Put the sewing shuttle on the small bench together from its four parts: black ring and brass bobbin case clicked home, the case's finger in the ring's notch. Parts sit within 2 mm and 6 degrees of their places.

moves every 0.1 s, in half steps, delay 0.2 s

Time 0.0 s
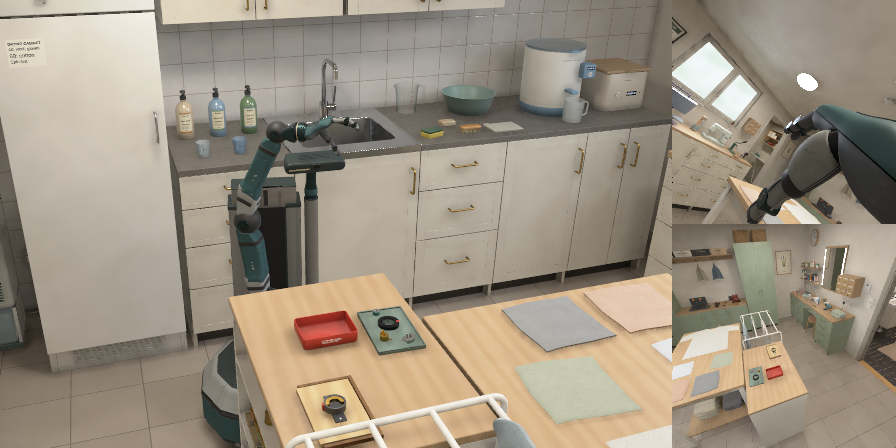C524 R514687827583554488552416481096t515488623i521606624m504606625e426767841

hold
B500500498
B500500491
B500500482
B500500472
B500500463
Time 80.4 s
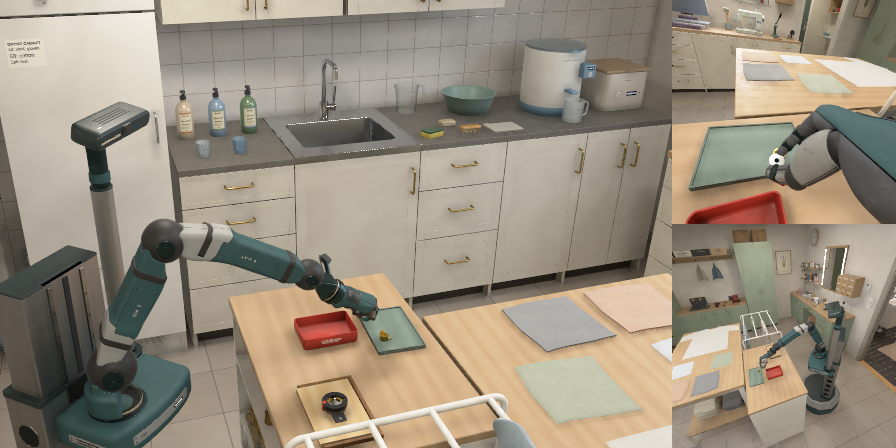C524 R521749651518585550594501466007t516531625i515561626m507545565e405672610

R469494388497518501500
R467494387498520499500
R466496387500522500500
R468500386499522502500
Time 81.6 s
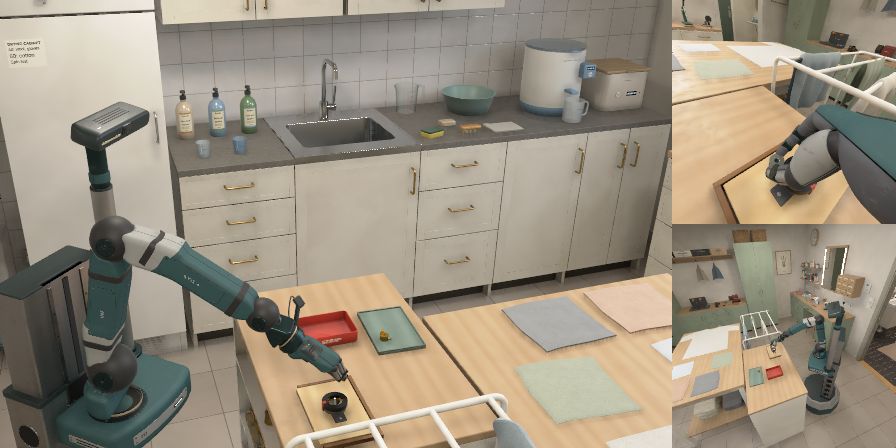C524 R503751588537585538571501429007t516531625i515561626m507545565e384666600

R492518471
R497508486
hold
R499502497500500500500
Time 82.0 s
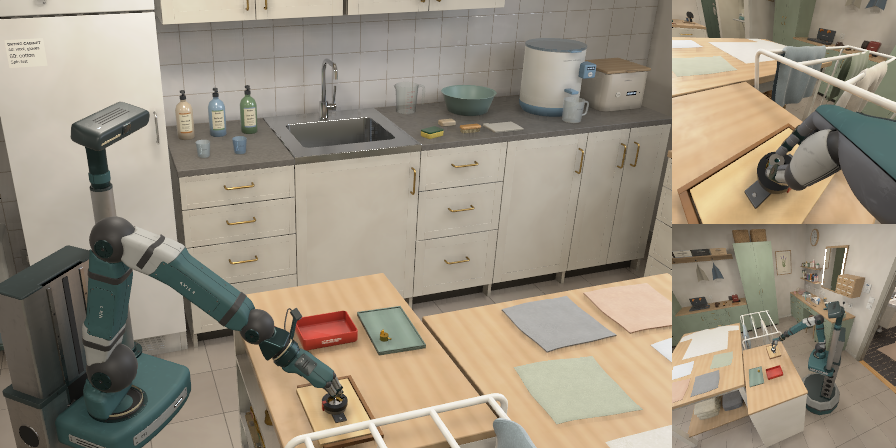C524 R502754584538585537568501427007t516531625i515561626m507545565e385666599

hold
hold
R501502496500500504500
R502506494500500506500
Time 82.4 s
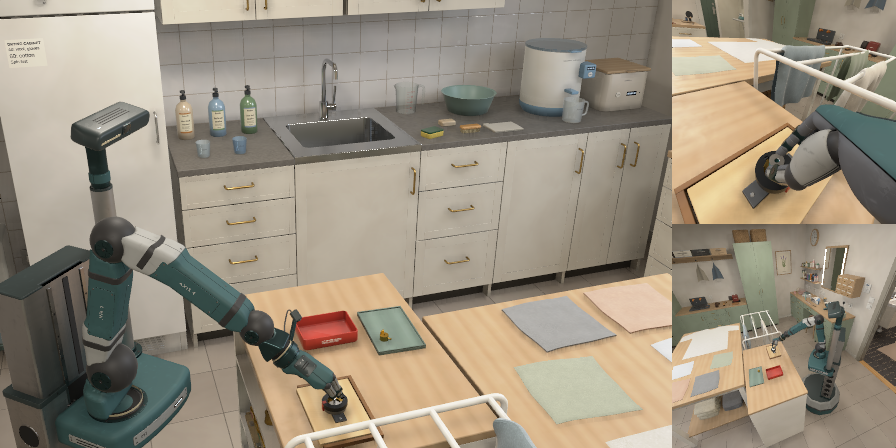C524 R501754584538585536568501427007t516531625i515561626m507545565e385666599

R501508496
R501508498
R498506499
R500504500
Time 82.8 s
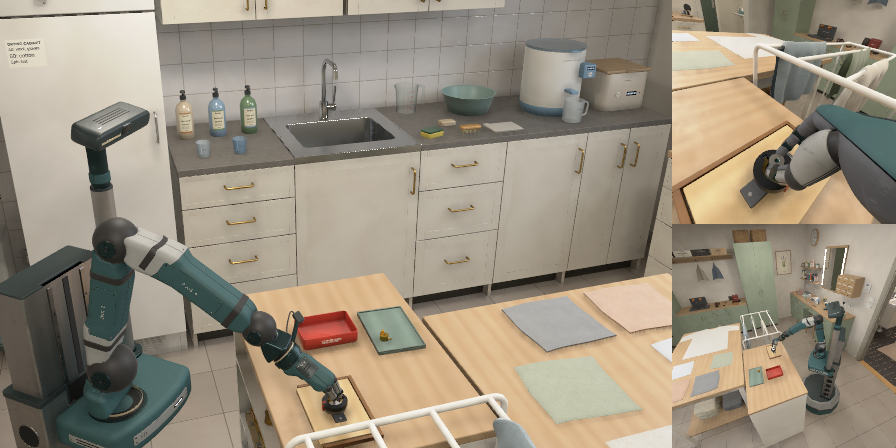C524 R502755583535586536568503427007t516531625i515561626m507545565e386666599

R500504500
R500504500
R500504500
R500504500
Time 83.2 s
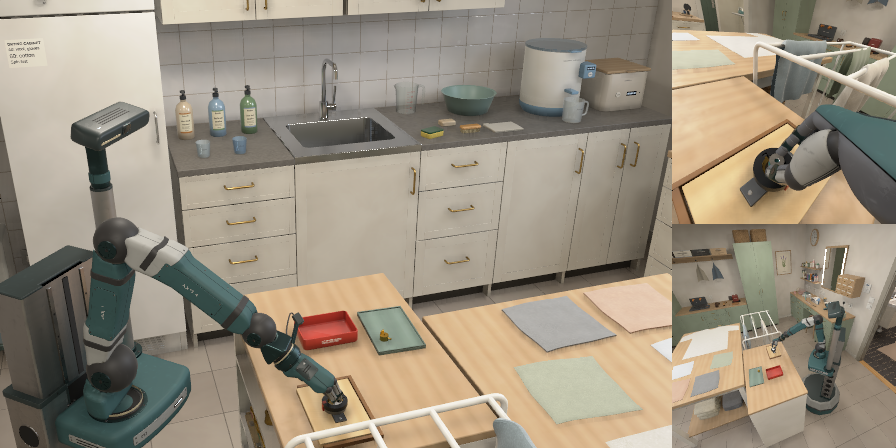C524 R502756583535586536568503427007t516531625i515561626m507545565e387667598

hold
hold
hold
Rt500504499i501496499
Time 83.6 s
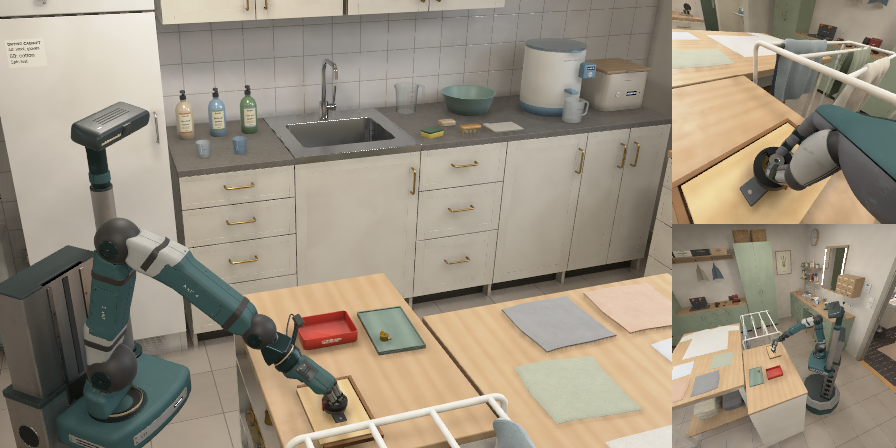C524 R502757583535586536568503427007t516531625i515561626m507545565e387667598

Rt500499500i500499500
Rt500498500i500502500
Rt500496500i499504500
Rt500494500i500507500m500500502
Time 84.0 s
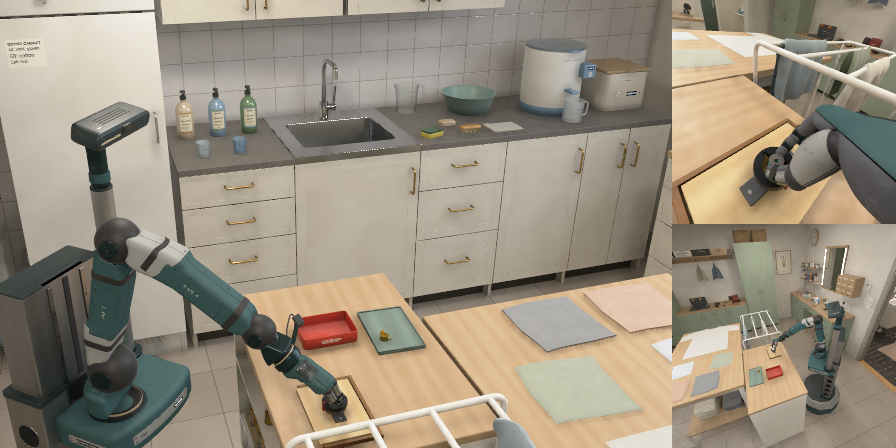C524 R502757583535586536568503427010t516529625i515562626m507545565e387667598

Rt500496500i500507500m500499505
Rt500499500i500508500m500500504
Rm500499506
Rm500499504
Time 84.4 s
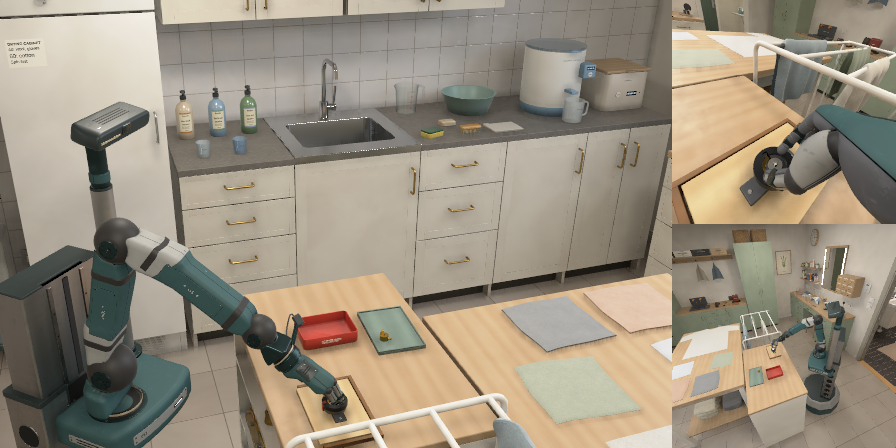C524 R502757583536586536568503427017t515525625i516569626m507544569e387667598

Ri499500500m500499504
hold
Ri499499500
hold
R500498500t500498500i500502500
R498494499
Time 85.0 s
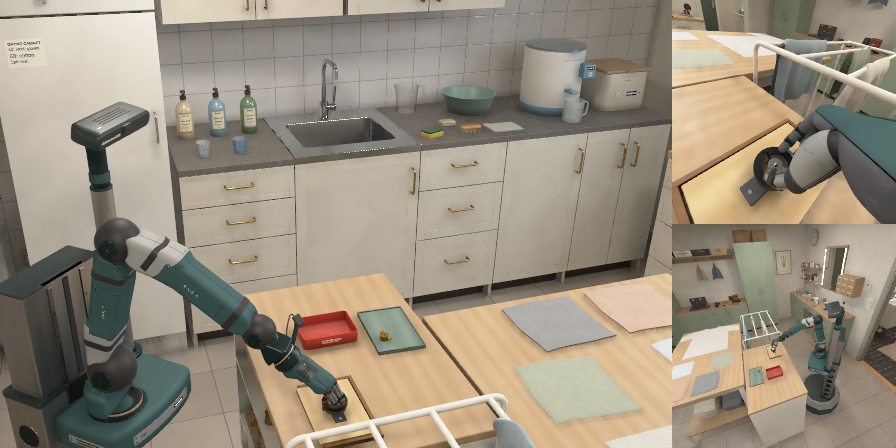C524 R502757583536586536568503427016t516525625i515570625m507543574e387667598

R498486499
R500478500i500499500
R504472495500502500500
R511472487501504498500
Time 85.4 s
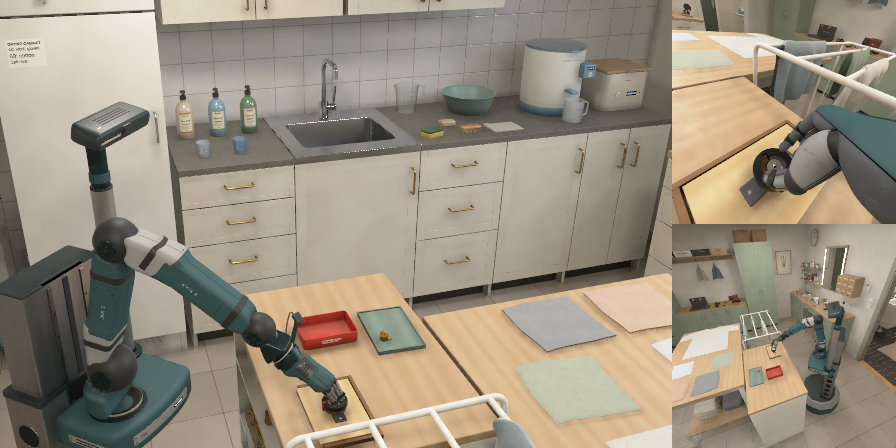C524 R501754583536586536568503427019t515524625i515572625m507543574e386666599

R517476477501506496500t500499500
R525480469502508494500
R526486465503510493500
R524490464501508492500
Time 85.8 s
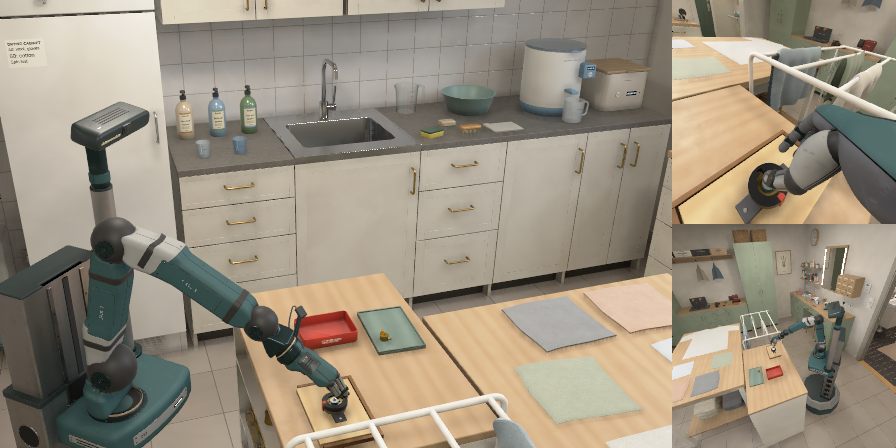C524 R505749579539585536565502424019t515523625i515571625m507543574e386666598

R516494474500506496500
R509498486
hold
hold
